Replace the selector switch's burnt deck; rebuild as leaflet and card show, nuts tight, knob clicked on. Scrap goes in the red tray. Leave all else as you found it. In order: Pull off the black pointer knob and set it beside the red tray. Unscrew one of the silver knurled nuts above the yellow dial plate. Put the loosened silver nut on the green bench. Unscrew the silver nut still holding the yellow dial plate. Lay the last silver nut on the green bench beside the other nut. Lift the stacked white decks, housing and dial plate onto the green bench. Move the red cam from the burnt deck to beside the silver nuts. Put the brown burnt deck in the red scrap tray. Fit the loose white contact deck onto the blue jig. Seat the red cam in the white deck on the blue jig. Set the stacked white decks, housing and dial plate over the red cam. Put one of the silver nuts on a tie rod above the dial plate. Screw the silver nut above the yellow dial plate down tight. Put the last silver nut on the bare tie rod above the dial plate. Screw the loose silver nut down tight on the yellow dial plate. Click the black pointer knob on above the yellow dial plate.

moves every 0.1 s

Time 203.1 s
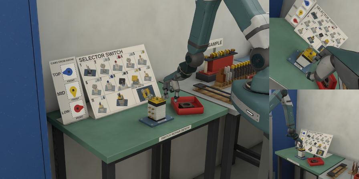C521 R537656637500600500440499580022t515519624i515569624m506543574e574520595

R482502503500497500500i501504501
R485501509i500506501
R491501511i500508501
R498500512500501500500i499508501
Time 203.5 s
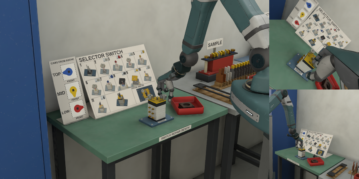C521 R531657640500600500438500578023t515519624i516571625m506544574e571522595

R505500511500503500500i499507501
R510500511500504500500
R513500508500504500500
R514501504500503500500
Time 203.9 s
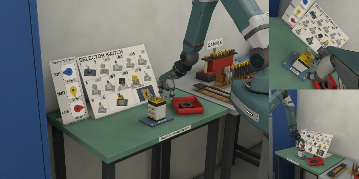C521 R534657644500600500442499581027t515519624i515579626m506544574e573522597

R514500498500502500500i499497500
R513500493i499495499
R509500490i500494499
R504500488i501494499
